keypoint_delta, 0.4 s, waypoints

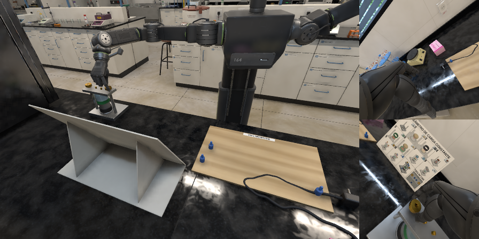R -345 362 746, 3 100 -1, -13 0 -99, 14, tips -2 21 105, 27 55 106, 6 38 59, -8 34 52, -18 34 47. L 578 185 492, 0 100 0, 10 0 99, 81, tips 13 10 103, 18 -89 104, 3 -90 105, -11 -90 102, -24 -88 86. Base. Camera 1424, -3 60 80, 100 5 0

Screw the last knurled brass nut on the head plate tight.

R500500500498500486502500513t510512500i494486497m500500499l500500500 L500500500 B500500500
